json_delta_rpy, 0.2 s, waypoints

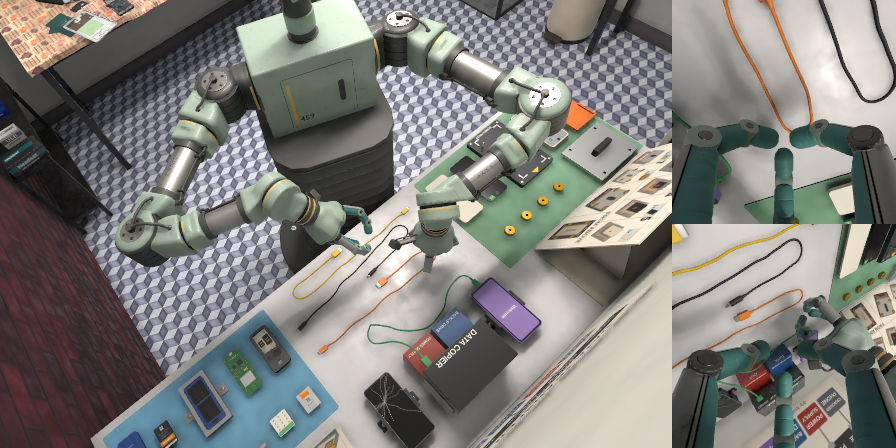R 423 -21 963, 25 59 -77, 30 71 64, 32, tips 0 -24 147, 21 12 146, -21 12 146. L 460 133 843, 0 0 -100, -89 -45 0, 13, tips 0 15 133, 12 -7 132, -12 -7 133. Base. Camera 871 -105 1873, -49 4 -87, 30 95 -12

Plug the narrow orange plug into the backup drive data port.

{"right": {"position": {"x": 0.0, "y": -0.1, "z": 0.0}, "thumb": {"thumb_x": 0.0, "thumb_y": 0.3, "thumb_z": -0.4}, "index": {"index_x": 0.1, "index_y": 0.0, "index_z": 0.0}, "middle": {"middle_x": -0.7, "middle_y": 0.7, "middle_z": -0.1}}, "left": {"position": {"x": 3.9, "y": 0.6, "z": -21.2}, "rotation": {"roll": 0.2, "pitch": -0.4, "yaw": -5.0}, "thumb": {"thumb_x": 0.0, "thumb_y": -0.1, "thumb_z": 0.3}, "index": {"index_x": 0.0, "index_y": 0.0, "index_z": 0.1}, "middle": {"middle_x": -0.3, "middle_y": -0.1, "middle_z": 0.2}}}
